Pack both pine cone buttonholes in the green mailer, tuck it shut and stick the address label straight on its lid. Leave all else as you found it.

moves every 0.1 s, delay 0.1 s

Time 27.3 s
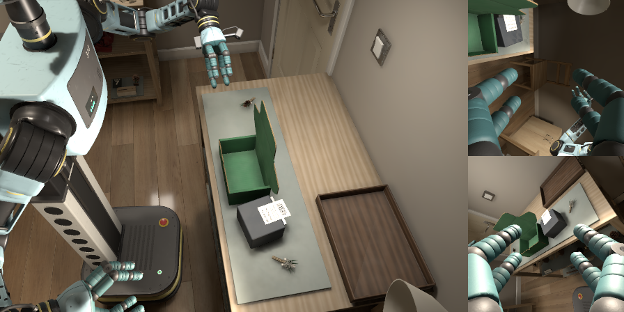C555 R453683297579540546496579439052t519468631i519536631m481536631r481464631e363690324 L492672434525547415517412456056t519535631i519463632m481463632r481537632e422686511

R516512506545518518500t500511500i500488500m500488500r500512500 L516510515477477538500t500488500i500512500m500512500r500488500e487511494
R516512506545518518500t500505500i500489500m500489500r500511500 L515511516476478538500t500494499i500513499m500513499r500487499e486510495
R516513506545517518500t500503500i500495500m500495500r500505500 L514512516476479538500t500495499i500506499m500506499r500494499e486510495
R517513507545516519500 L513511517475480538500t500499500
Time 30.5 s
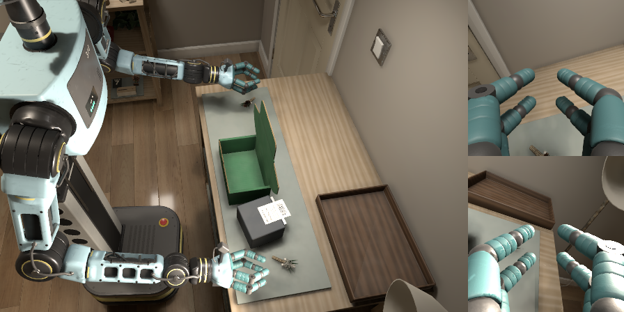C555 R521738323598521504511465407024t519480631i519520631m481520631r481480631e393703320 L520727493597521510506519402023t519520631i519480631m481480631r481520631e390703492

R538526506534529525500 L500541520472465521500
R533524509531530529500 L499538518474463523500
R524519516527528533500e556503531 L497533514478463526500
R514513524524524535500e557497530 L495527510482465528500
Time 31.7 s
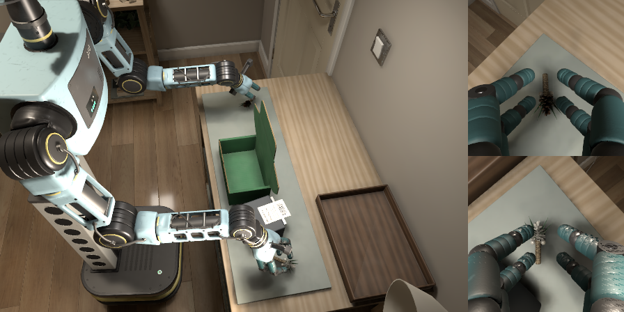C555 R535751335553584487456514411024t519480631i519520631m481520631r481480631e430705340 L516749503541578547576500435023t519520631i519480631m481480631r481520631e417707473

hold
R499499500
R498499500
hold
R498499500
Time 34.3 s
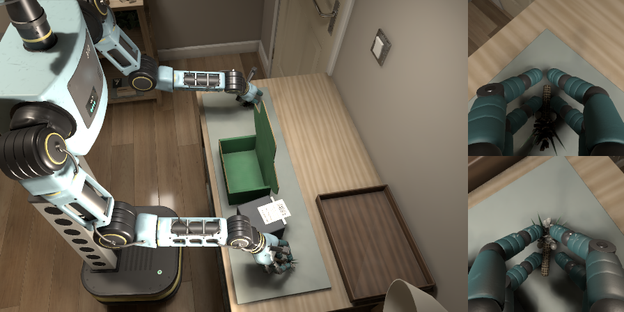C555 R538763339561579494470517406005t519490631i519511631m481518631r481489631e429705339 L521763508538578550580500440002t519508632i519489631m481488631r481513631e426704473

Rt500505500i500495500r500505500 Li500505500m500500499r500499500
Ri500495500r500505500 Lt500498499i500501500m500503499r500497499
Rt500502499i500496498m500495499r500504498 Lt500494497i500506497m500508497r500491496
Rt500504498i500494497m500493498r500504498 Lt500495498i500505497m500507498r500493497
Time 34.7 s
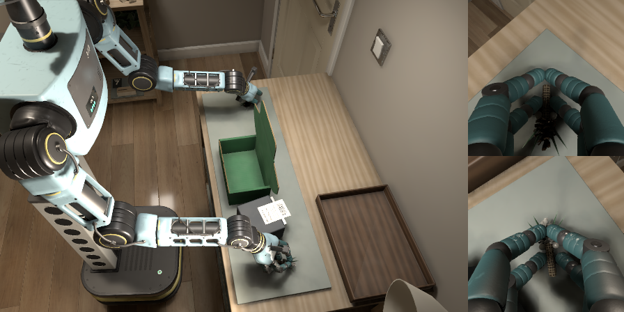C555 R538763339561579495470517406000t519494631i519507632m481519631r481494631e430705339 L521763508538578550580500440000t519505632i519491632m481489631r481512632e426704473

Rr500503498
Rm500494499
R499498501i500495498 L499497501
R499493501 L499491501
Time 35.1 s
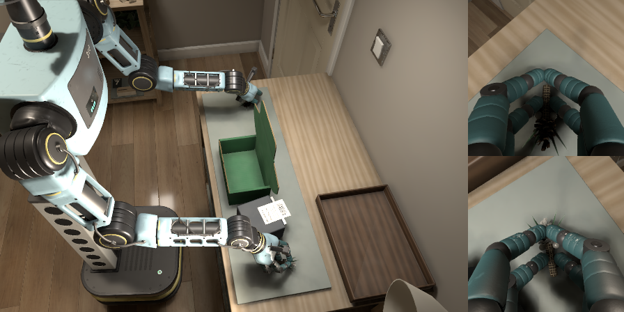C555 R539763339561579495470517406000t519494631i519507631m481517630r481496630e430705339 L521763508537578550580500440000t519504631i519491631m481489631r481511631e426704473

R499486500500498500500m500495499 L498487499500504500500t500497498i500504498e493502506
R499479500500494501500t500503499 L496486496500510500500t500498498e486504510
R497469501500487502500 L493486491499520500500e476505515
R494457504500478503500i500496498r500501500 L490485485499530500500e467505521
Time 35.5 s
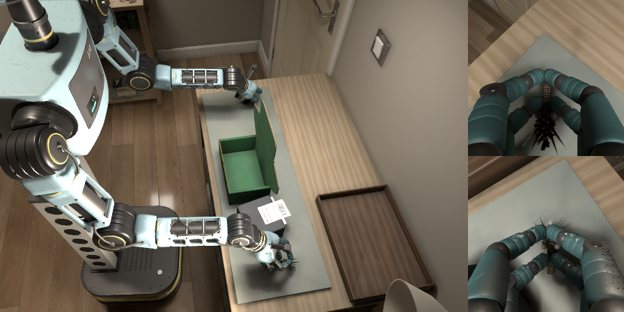C555 R539758340561579497474517405000t519494631i519507631m481513630r481497629e429705338 L521759508541578547575500434000t519504631i519491631m481489632r481511631e423705475

R488449512500471503500 L488482479499537500500e463503528
R481447522500466503500 L486480475499541500500e463498535
R474452532501463502500t500502499 L485479471499543500500e467493540
R469461541501462501500 L484478468498544500500
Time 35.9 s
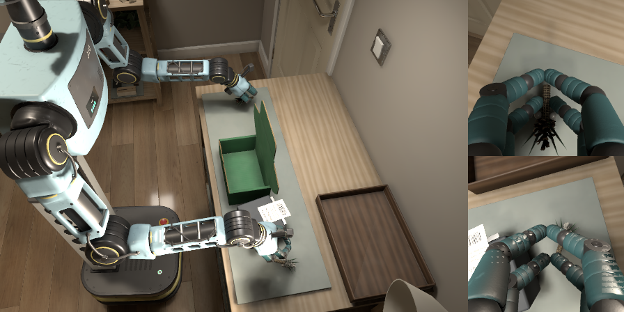C555 R534741345556581516506516401000t519494631i519507631m481513630r481498629e428703329 L517753500556579525541500409000t519504630i519492631m481489632r481511631e411706483

R466473548502461500500 L483478465498544500500
R465483552502461500500 L482477462498544499500
R465491554502461499500 L481477460498544499500
R467497557502462498500 L481477458499545499500
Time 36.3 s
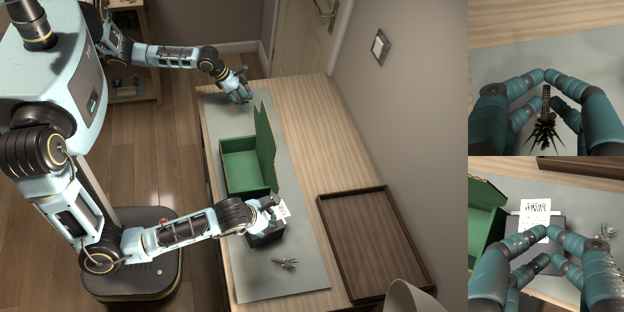C555 R523732362543581540548517414000t519494631i519507631m481513630r481498629e426702324 L512746487561579493490499400000t519504630i519492631m481489632r481511631e402702497

R470502559502462496500 L482477458499545499500t500498499
R474505561502462495500 L482479458499544499500
R478507563501462495500i500496498 L483482460499544499500i500503498
R482509564501462494500 L484485461499544499500
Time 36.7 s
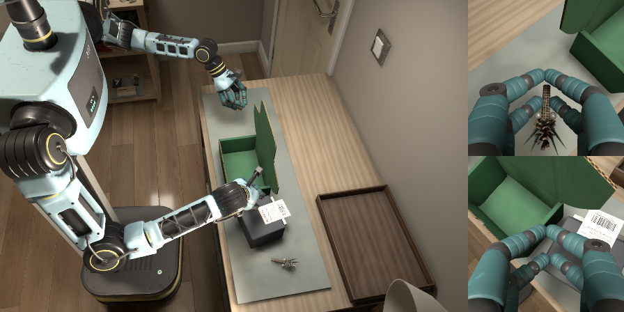C555 R513733382525579556582514444000t519494631i519507631m481513630r481498629e427702325 L505738472550578463442499419000t519505630i519492631m481489632r481511631e402694508

R487509564500463493500 L486488463499544499500
R493508564500465492500 L487491466500543499500i500503499
R497506558499469492500 L489493470500539500500
R499505547498475492500 L492495476500532500500
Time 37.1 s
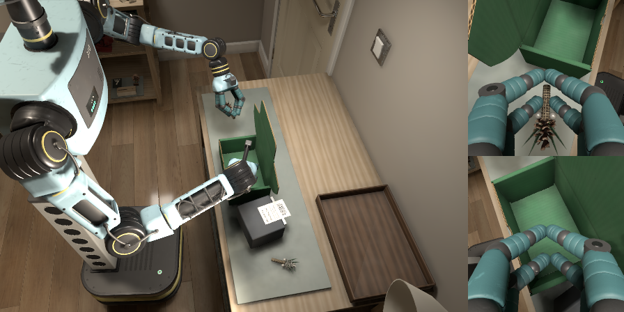C555 R508736405505578563598507484000t519494631i519507631m481513630r481498629e436701333 L500735459526578443409500458000t519504630i519491630m481489632r481511631e410691511

R499503532499483494500 L495497484500523500500
R499501517499491496500 L496498491
hold
Rt500502499
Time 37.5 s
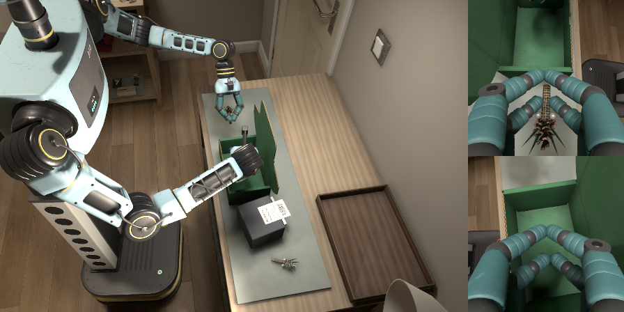C555 R508737416498579561600500503000t519494631i519507631m481513630r481498629e444698342 L498734453511578438402500482000t519504630i519491630m481489632r481511631e418691509

L499499499
hold
Ri500497499
hold
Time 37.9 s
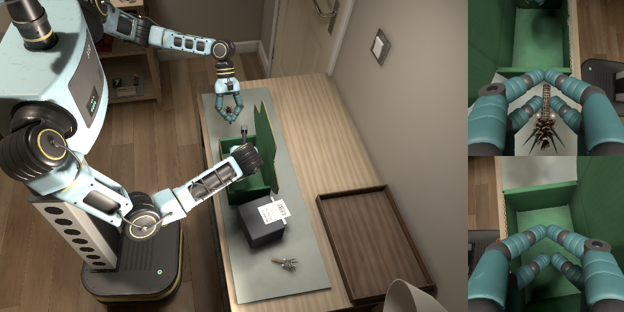C555 R508737416498579561600500504000t519494631i519507631m481513630r481498629e444698342 L498734453511578438402500482000t519504630i519491630m481489632r481511631e418691508

hold
Ri500497498 L499500499
Li500504499
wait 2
R491497485500506499500t500500499i500498499m500501500r500499500 L502501484
R482495470499514498500t500493500i500505500m500503500r500492501 L507504468
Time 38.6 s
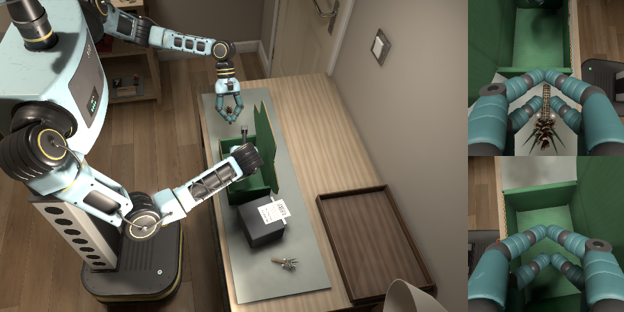C555 R508737416498579561600500503000t519494631i519508630m481513630r481498629e444698342 L498734453511578438402500482000t519504630i519491631m481489632r481511631e418691508

R471492451498523497500t500486501i500512501m500506501r500485502 L511506450500501500500
R465490438498528497500t500486501i500514501m500506501r500484502 L514507439
R463490430498532497500i500510501m500505501 L515509434
R465491427499534497500r500494500 L515510434
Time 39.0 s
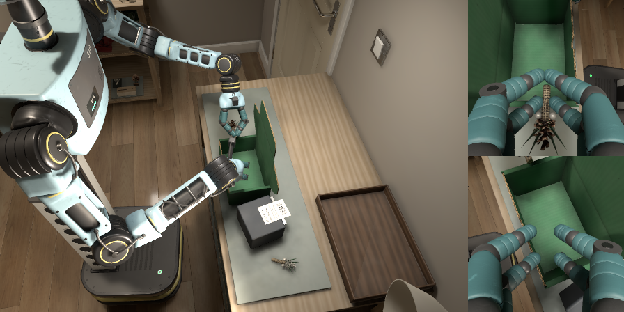C555 R499735399517580557597496476022t519481631i519519631m481518631r481484631e429703329 L502737436510578438401499483000t519504630i519491631m481489632r481511631e424694501

R470493425499534497500t500499500i500501500 L515512434
R478495423500535497500 L515514436500499499500
R492499422500535497500t500501500 L515523444
R506503423501536498500i500499500 L514533455
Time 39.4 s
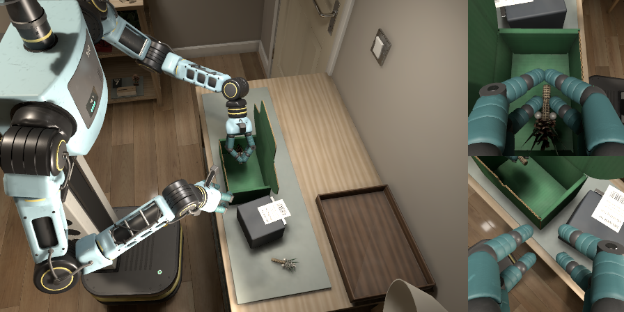C555 R491732372542579545579493439026t519479631i519521631m481520631r481480631e403701313 L508742414510578438401499483000t519504630i519491631m481489632r481511631e434697486

R524509428501537498500 L512542469
R540514436502538499500 L510544479
R553518447502538500500 L507540487
R562521457503539500500 L505532491
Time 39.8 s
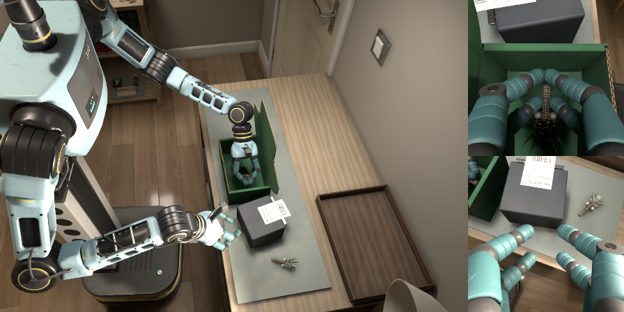C555 R500736348558577525546494411024t519480631i519520631m481520631r481480631e394700314 L512755402510578438401499483000t519505630i519492631m481489632r481511631e440697472

R567522468503539501500 L502520495
R568522477503539501500
R559520487503534502500 Li500503498
R546517494502527502500
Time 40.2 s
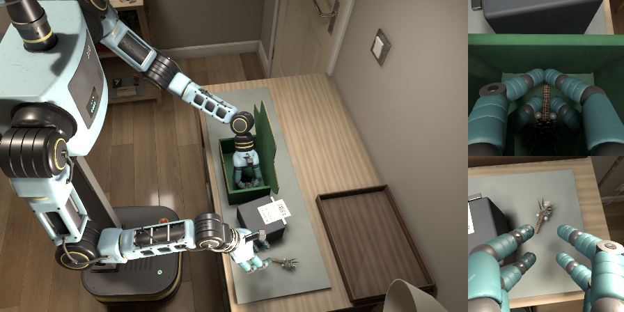C555 R524744335562578500502499400024t519480631i519520631m481520631r481480631e410707328 L514762400511578438402500483000t519505630i519491631m481489632r481511631e442696466

R528510499501516501500
R513504501500508500500 Li500503499
Re506498501
hold
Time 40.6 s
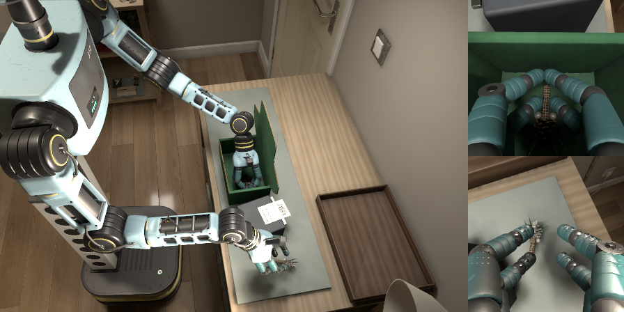C555 R533748334560579490483500401024t519480631i519520631m481520631r481480631e423707338 L514762400511578438402500483000t519504630i519491630m481489632r481511631e441696466

hold
hold
hold
hold
L500499502
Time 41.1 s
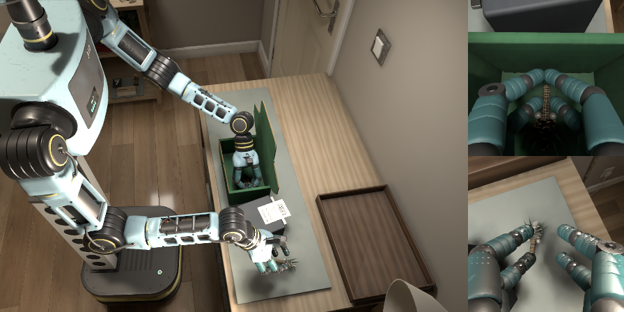C555 R534748334560579490483500401024t519480631i519520631m481520631r481480631e423706337 L514762400511578438402500482000t519504630i519491630m481489632r481511631e441696466

hold
R499499501
hold
hold
R500508505500493497500t500503499i500496499m500497499r500503499
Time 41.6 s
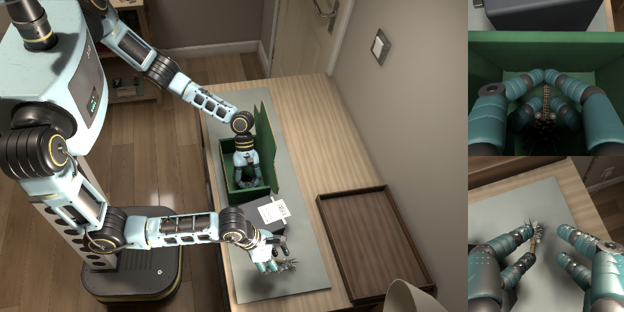C555 R534748334560579490483500401024t519480631i519520631m481520631r481480631e423706337 L514762401511578438402500482000t519504630i519491630m481489632r481511631e442696466

R502518508499486495500t500507498i500490497m500491497r500510497
R505528511499484494500t500503499i500496499m500496499r500504499
R509533512500487495500t500506498i500491497m500491497r500509497 Li500504499
R510532511500492496500t500498501i500504502m500503502r500496502
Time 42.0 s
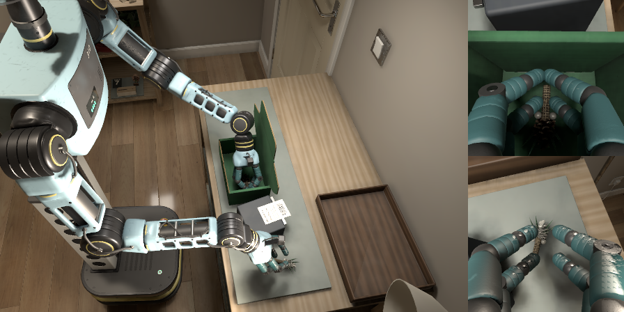C555 R535753337564576496495500400013t519484630i519514630m481515629r481486629e423706335 L514762401511578438402500483000t519504630i519491630m481489632r481511631e442696466

R510527508500496498500i500505502
R506517505i500506502
Rm500503501
Rt500499500r500499500
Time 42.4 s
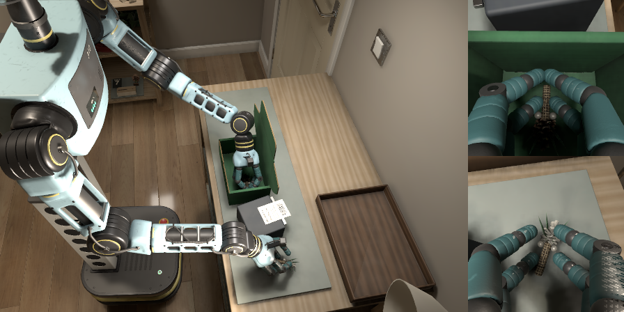C555 R538763340567575501502500400018t519483631i519517631m481517631r481483631e426705336 L514762401511578438402500482000t519504630i519491631m481489632r481511631e442696466

hold
hold
R498500501t500504500i500495500m500496500r500504500
R497499501
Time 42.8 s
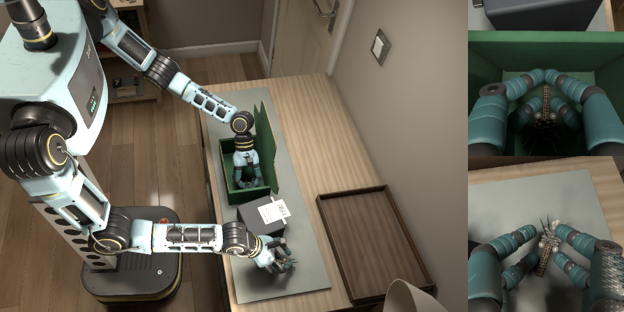C555 R538763340567574501502500400019t519482631i519518631m481517631r481483631e427705336 L514762401511578438402500482000t519504630i519491631m481489632r481511631e442696466

Rt500504500i500495500m500495500r500504500
R497499500t500504500i500495500m500494500r500504500
Rt500504500i500495500m500494500r500504500
Rt500504500i500495500m500494499r500504500
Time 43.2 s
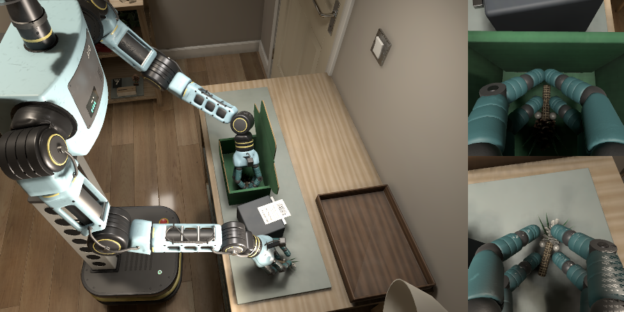C555 R538763340567574501502500400009t519487631i519512631m481515632r481487631e426705336 L514762401511578438402500483000t519504630i519491631m481489632r481511631e442696466

Rt500504500i500495500m500493499r500505500
Rt500504500i500495500m500498499r500499500
Rt500505500r500499500
Rt500501500i500498499m500494498r500504499
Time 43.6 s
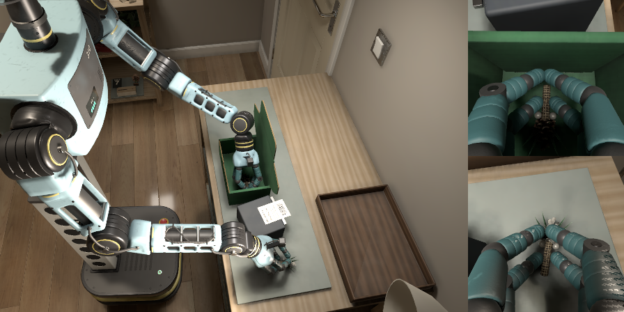C555 R538763340567574501502500400000t519492631i519507631m481513632r481489632e426705336 L514762401511578438402500483000t519504630i519491631m481489632r481511631e442696466

Rt500504497i500491495m500487495r500512495
Rt500501498i500495497m500492497r500507497
hold
Rr500506498 Li500503498
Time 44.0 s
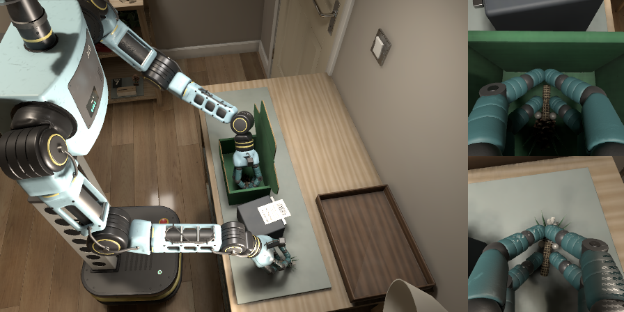C555 R538763340567574501502500400000t519492630i519505630m481511632r481489631e426705336 L514762401511578438402500482000t519504630i519491631m481489632r481511631e442696466

R499497501 Lt500500499i500501499m500505498r500495498
R499492501 L498498501t500509501i500494500m500497499r500503499
R499483500500497501500 Lt500518501i500485501m500489500r500510500
R499474500500492503500 L498497501t500519501i500484501m500487500r500513500
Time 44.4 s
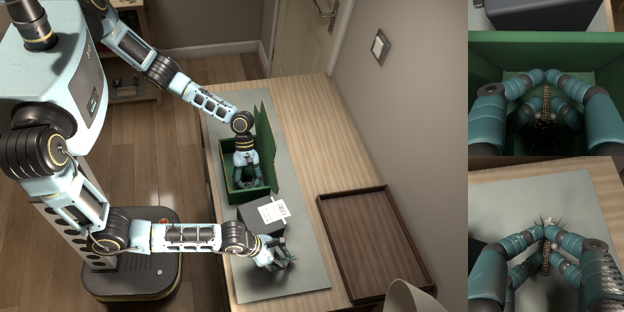C555 R538762340567575501502500400000t519492630i519505630m481511631r481489631e426705336 L514762401511578438402500482004t519510631i519489630m481488631r481513631e442696466

R497462503500483506500 L497490503m500489500
R494449508500475509500 L495478507
R488441517500468511500 L492467514501500499500t500501500i500498500
R480439529502464511500e517483470 L487462522503501498500
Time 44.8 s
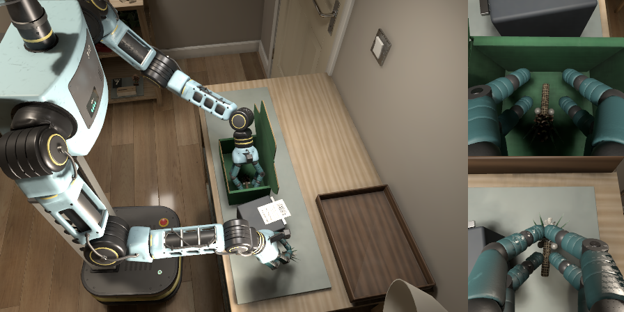C555 R537748342559579514522501403000t519492630i519505630m481511631r481489631e427704329 L513757402511578438402500482034t519525631i519475631m481476631r481524631e440696468

R471447541503463510500 L482463535507501496500t500499500i500501500
R465459551505463509500 L478468549511502493500
R462473558506463507500 L476471561514502491500
R461485563506463505500 L477473567515501491500e475489557
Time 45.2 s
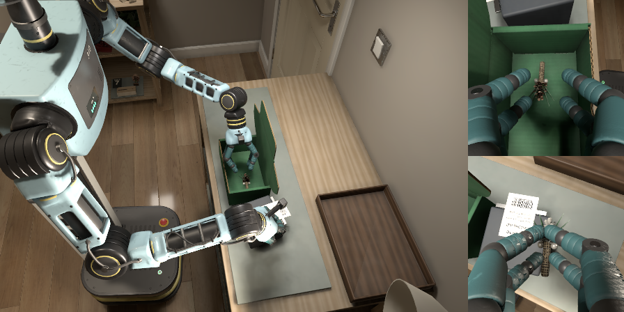C555 R527732356539584538560508421000t519492630i519505630m481511631r481489631e431699321 L507745415515583446402508484033t519525631i519475631m481475631r481525631e434698482

R462494566507464502500 L480471569514499492500
R465502567508464500500 L485469569512498494500
R468507569508464498500 L493465567510497495500
R473512570508464495500 L502460564509496497500
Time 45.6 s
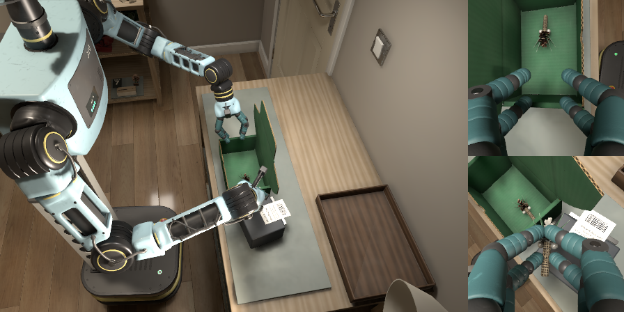C555 R514730379516581556588514454000t519492630i519505630m481511631r481489631e433700324 L501735439524588460403520485032t519525631i519476631m481475631r481525631e425694501

R479514571507464493500 L513456556506495499500
R487515571507464491500 L527453545504494501500
R495512565506467490500 L535458530501494502500
R501509553504473490500 L536468514499494503500
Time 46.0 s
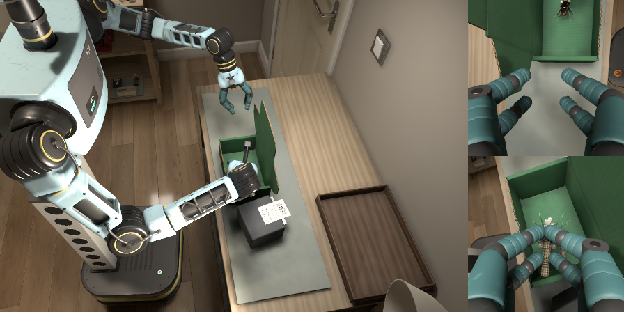C555 R507735404496576565600508496000t519492630i519505630m481511631r481489631e438700334 L507721457528590467405522480032t519525631i519476631m481475631r481525631e424686511

R503506536503481493500 L528480503
R501502519 L515489498499497501500
R499500507501496498500
L500498498
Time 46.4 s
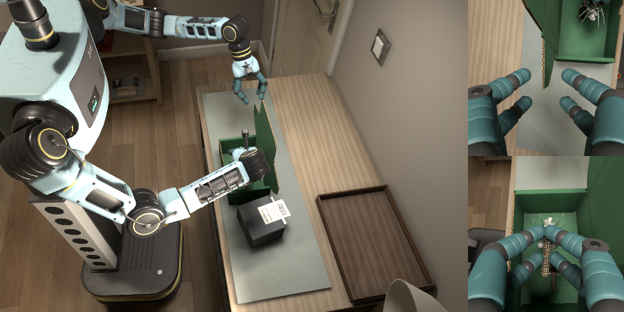C555 R508737416488574566599501517000t519492630i519505630m481511631r481489631e446696343 L516714459527591467405519475032t519525631i519476631m481475631r481525631e433683508

hold
hold
hold
hold
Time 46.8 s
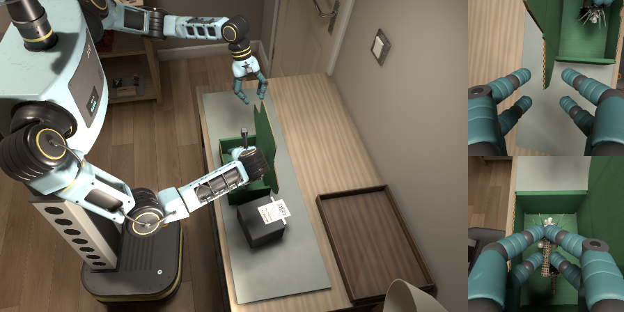C555 R507737416488574566598500518000t519492630i519505630m481511631r481489631e446696344 L516714459527591467405519475032t519525631i519476631m481475631r481525631e434683508

L498500499
R499499498 L498500498
hold
hold
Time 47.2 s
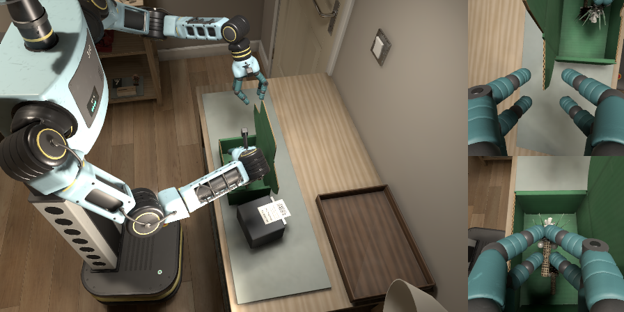C555 R507737416488574566598500517000t519492630i519505630m481511631r481489631e446696344 L516714459527591467405519475032t519525631i519476631m481475631r481525631e433683508

hold
hold
R500512504
R500524509
R501537515i500497499
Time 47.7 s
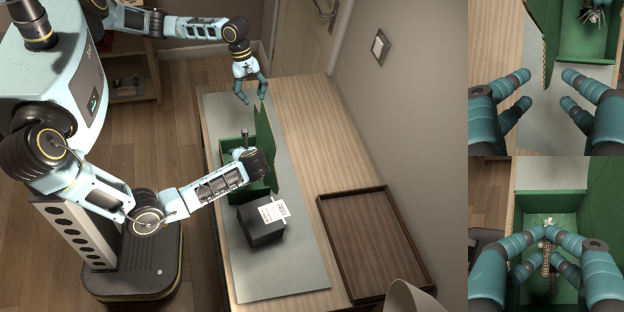C555 R508738416488574566598500517000t519492630i519505630m481511631r481489631e446696344 L516714459527591467405519475032t519525631i519476631m481475631r481525631e434683508

R502542517
R502543518
R501540516
R501533513
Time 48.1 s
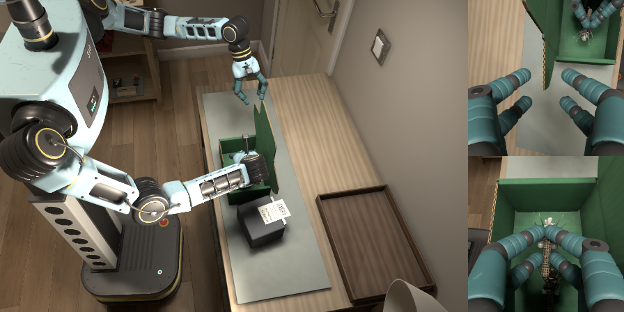C555 R509752422487574566598501518000t519492630i519505631m481511631r481489631e448694352 L516714459527591467405519475032t519525631i519476631m481475631r481525631e434683508

R500526509
R499515505
hold
R499501499
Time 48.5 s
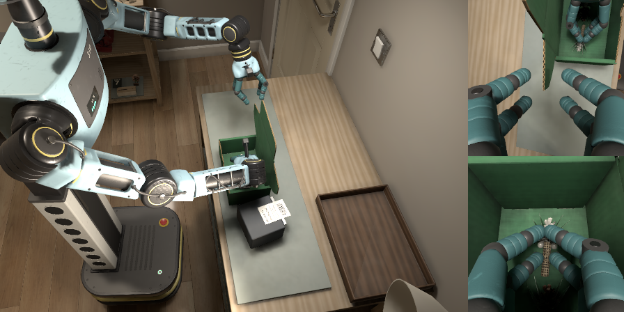C555 R509762426488574566598501518000t519492630i519505631m481511631r481489631e452689360 L516714459527591467405519475032t519525631i519476631m481475631r481525631e434683508

hold
hold
hold
Rt500501500i500498499m500495498r500505498
